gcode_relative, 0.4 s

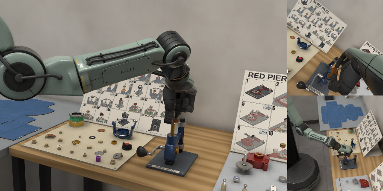R 701 157 139, 1 5 -100, 65 76 4, 13, tips 22 33 129, 23 78 131, 8 53 79, -13 50 70. Base. Camera 360 -660 440, 28 93 -25, 96 -28 5

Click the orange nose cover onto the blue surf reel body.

G91 G1 X0.4 Y0.2 Z-7.1 A0.0 B0.0 C0.0 S0.0
